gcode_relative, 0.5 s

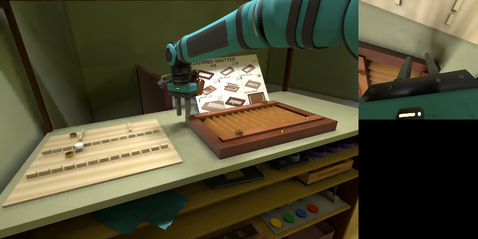R 658 291 92, 0 0 -100, 69 73 0, 34. Base. Camera -43 322 346, 93 -2 -37, -4 -100 -7

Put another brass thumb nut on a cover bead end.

G91 G1 X-31.9 Y112.0 Z-1.4 A0.2 B-0.1 C12.5 S34.5
